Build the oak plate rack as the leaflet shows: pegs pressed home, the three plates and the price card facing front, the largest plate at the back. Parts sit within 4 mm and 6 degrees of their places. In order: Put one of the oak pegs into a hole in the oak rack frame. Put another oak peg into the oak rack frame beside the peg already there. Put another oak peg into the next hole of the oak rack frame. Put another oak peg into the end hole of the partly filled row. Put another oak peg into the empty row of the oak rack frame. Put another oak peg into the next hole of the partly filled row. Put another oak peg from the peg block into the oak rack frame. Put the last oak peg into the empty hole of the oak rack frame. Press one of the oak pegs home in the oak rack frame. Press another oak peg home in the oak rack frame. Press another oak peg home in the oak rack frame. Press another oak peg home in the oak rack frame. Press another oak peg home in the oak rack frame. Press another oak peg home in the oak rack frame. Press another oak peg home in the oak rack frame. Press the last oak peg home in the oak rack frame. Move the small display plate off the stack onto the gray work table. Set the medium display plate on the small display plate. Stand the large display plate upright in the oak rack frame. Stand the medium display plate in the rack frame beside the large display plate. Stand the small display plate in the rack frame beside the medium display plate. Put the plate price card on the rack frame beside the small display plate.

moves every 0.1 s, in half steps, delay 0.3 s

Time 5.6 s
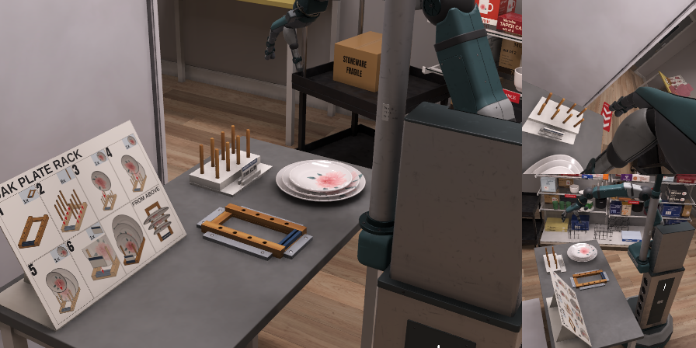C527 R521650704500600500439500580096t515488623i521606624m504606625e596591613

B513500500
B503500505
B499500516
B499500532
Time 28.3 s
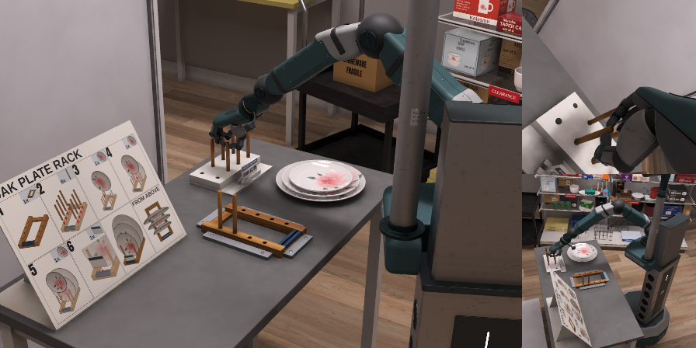C527 R482714708500598520412490547002t518533607i519558608m507544574e567617639

R501494498t501503497i501496497m500500497
R500476500t501505497i501495497
R500458500500500500500m500500497
R502442494t500505498i501495498m500500497
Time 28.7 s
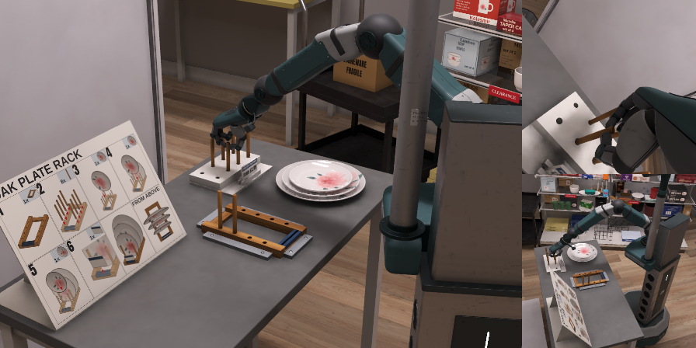C527 R482714707500598520412491547001t517534606i519556607m507544574e567617639

R503438481500498500500m500500497
R510456442500494500500m500500497
R518480404500490500500m500500497
R521494385500486500500
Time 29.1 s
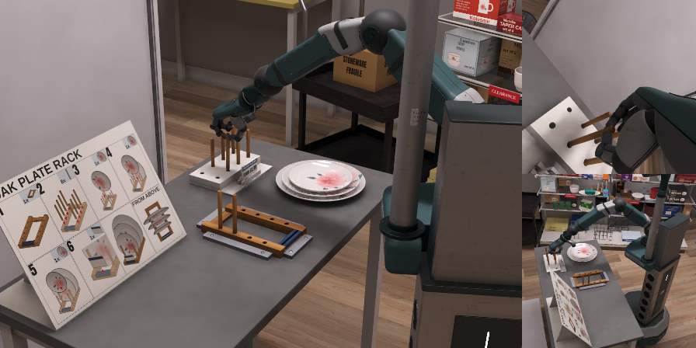C527 R482704707500598520412490547000t518535606i519555607m507544570e570611636

R521498377500484500500m500500497
R521500375498484499500
R521500375498482499500m500500497
R521502375498482499500
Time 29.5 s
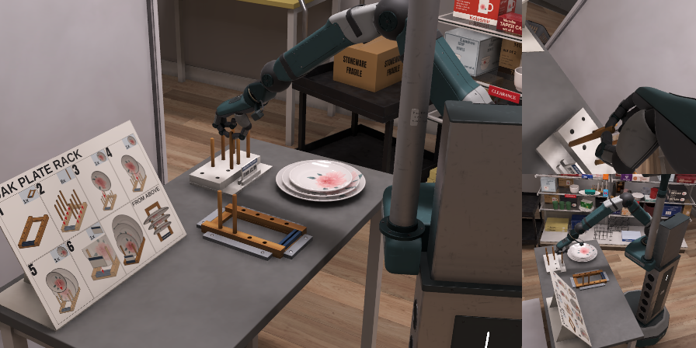C527 R486700686498598520409490539000t518535606i519555608m507544567e576600624

R522502373498480499500
R520500372498478499500m500501499
R519500373498478499500
R518502382498480499500
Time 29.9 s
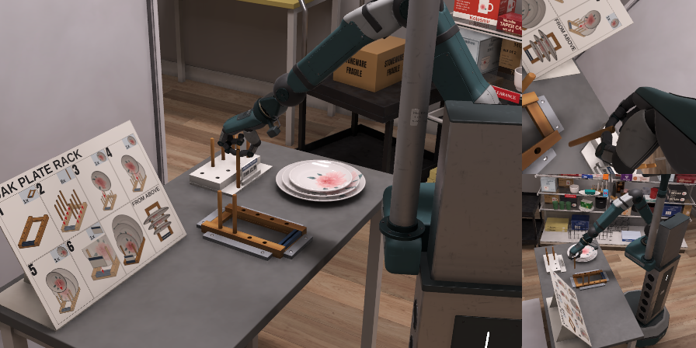C527 R491700659495598520404490527000t518535606i519555608m507544564e583592613

R516504396498480499500
R510512423498486499500
R504518450498490499500
R500516474
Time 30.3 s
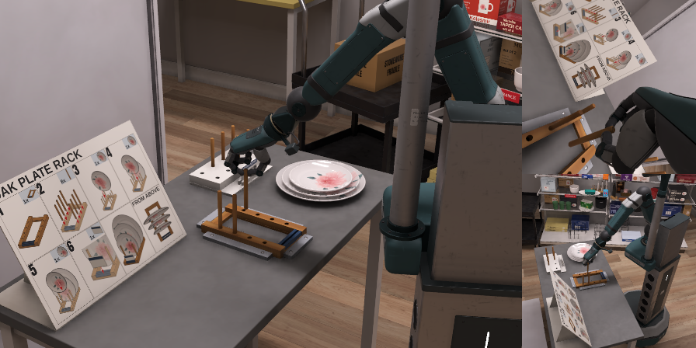C527 R496700634492598519401490511000t518535606i519555608m507545563e589588604

hold
R499500497499500502500
hold
hold
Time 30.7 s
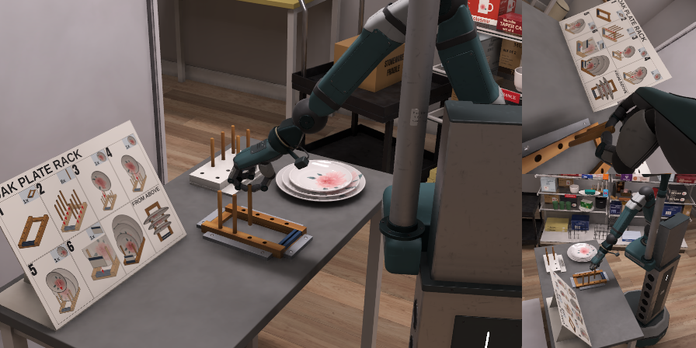C527 R497703625492598518401491505000t518535606i519555608m507545563e588588603

R500518500
R500536500
R499536502
R500524500
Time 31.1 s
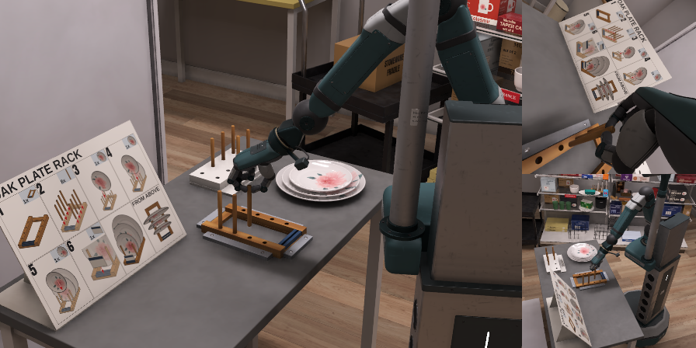C527 R497703625491598518401490505000t518535606i519555608m507545563e587589603

R503516499
R502514501
R500516500
R500516500
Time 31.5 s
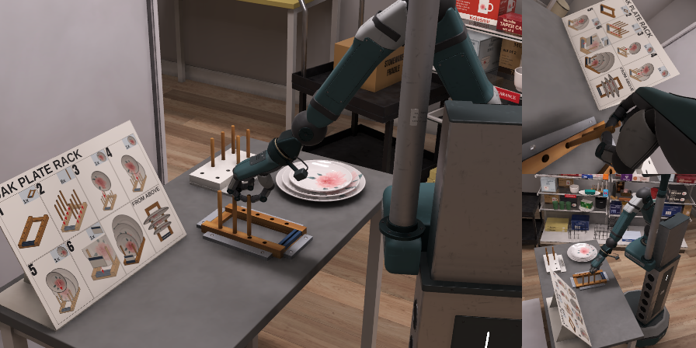C527 R497710625491598518401490505000t518535606i519555608m507545563e582591604

R500510500
hold
hold
R502504501
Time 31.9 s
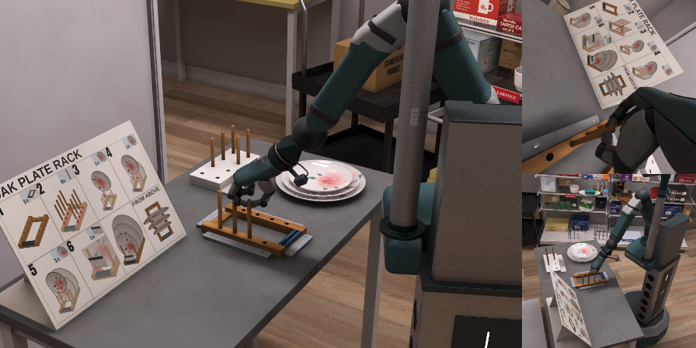C527 R497713625491598518401490505000t518535605i519555608m507545563e580592605

Rt501503499
Rt500501500i500498500
R503502499t500499500i500501500
Rt500497500i500503500
R503500499500500500500t500494500i500505499
R502488501t500491501i499511500m500499505
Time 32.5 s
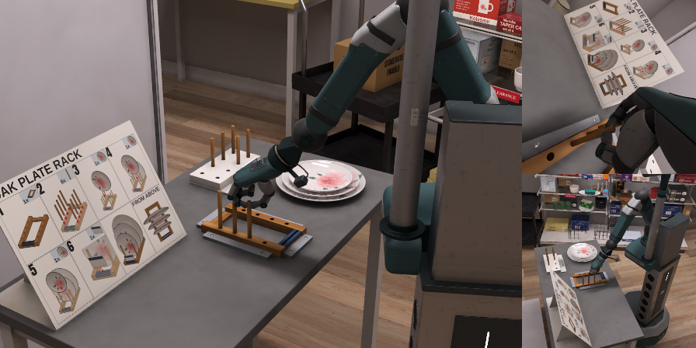C527 R497713625491598518401490505000t518535606i519555608m507545563e580592605

R502474501t500495501i499509500m500498507
R502462501t500499500i499505500m500499509
R501458510500502500500i499501500
R496466543497512501500t500501500m499501504
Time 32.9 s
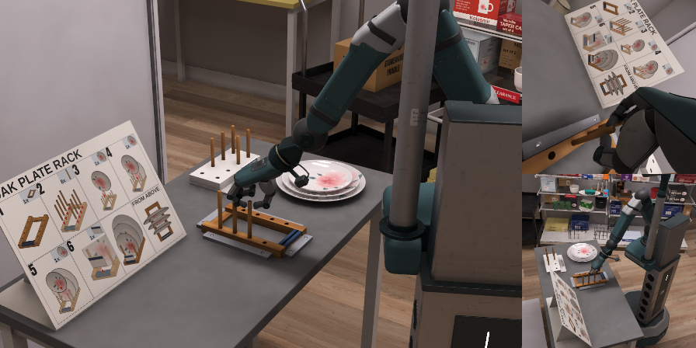C527 R497711625491598518401490505011t517528606i518563607m507544565e582591605

R491482578496522499500m499500503
R488494605494526501500
R490500620494530501500m500500501
R493502627494530501500
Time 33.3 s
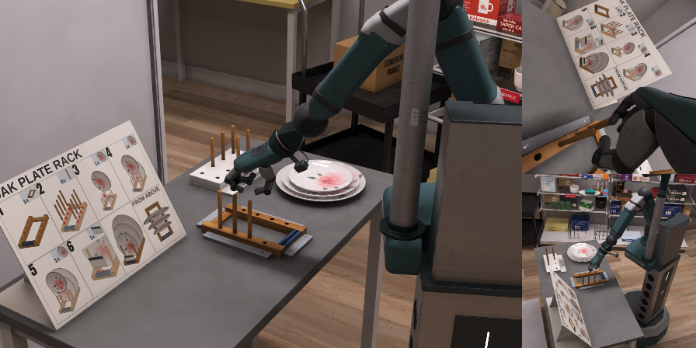C527 R497704631492598517401490512012t518528606i517566608m506544573e586589606

R492500629493530503500
R491500630495530504500
R492502632495528504500
R493502630496526502500
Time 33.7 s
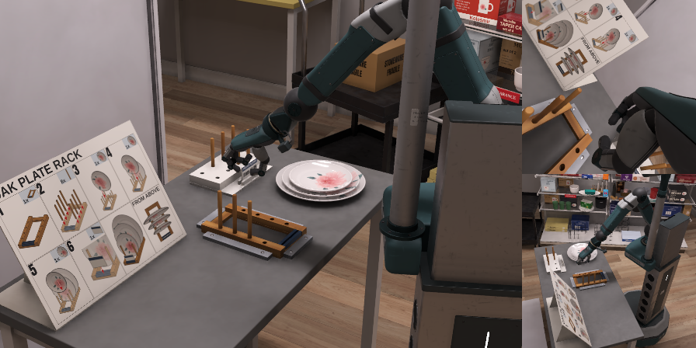C527 R494704656495599513406491533012t518528606i517566608m506543574e581594615

R492502629496524502500
R492502629495524504500
R493502627495524504500
R494502618497522505500
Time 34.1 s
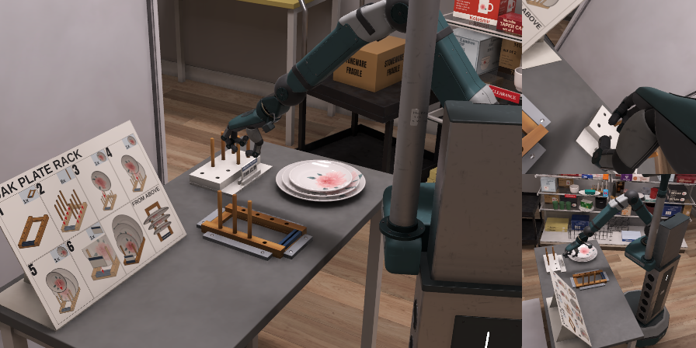C527 R492704684496599510415491552012t518528606i517566608m506543574e576601627

R495504602497518505500
R498514573498512503500
R499524545499506502500
R500516522502502501500
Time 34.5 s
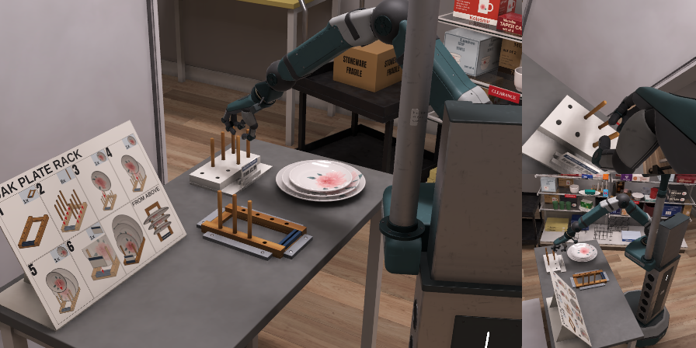C527 R489705709495600506426492566012t518528606i517566608m506543574e572612639

hold
hold
hold
hold
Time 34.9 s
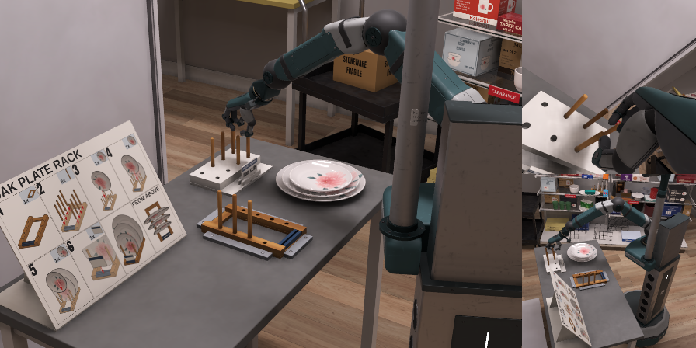C527 R489708718494600506429492570012t518528606i517566608m506543574e571616643

R500514500t500505500i501495500
R500528500
R500530500
R500522500i500495500
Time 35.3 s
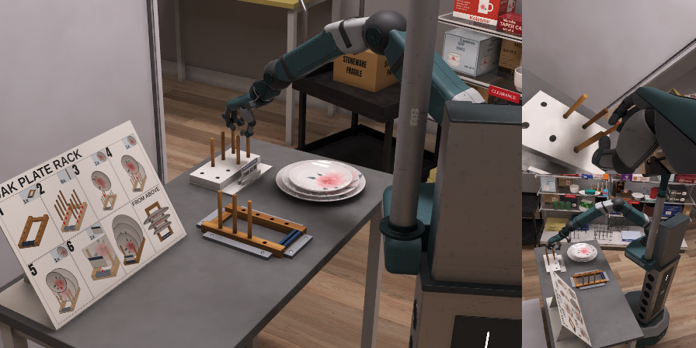C527 R489708718494600506429491570012t518528606i517566608m506543574e571616643

R500510500t500501500i500495500
R500504500t500497500i500495500
R500504500t500496500i501495500
Ri501495500
